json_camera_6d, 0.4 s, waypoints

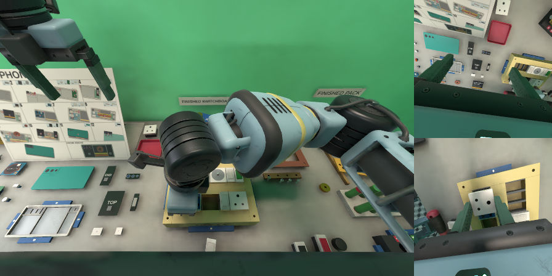R -59 142 352, -17 63 76, -2 -77 64, 43. L -267 -94 310, 0 65 76, 100 0 0, 110. Base. Head 0 50. Camera 449, 0 -64 -77
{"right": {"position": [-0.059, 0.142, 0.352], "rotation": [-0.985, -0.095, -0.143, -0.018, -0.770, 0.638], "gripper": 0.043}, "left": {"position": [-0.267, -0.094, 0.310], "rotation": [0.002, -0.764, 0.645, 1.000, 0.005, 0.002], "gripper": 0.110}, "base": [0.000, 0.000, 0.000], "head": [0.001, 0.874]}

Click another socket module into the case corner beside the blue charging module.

{"right": {"position": [-0.060, 0.150, 0.360], "rotation": [-0.985, -0.096, -0.144, -0.018, -0.771, 0.637], "gripper": 0.033}, "left": {"position": [-0.267, -0.094, 0.310], "rotation": [0.002, -0.764, 0.645, 1.000, 0.005, 0.002], "gripper": 0.110}, "base": [0.000, 0.000, 0.000], "head": [0.003, 0.873]}
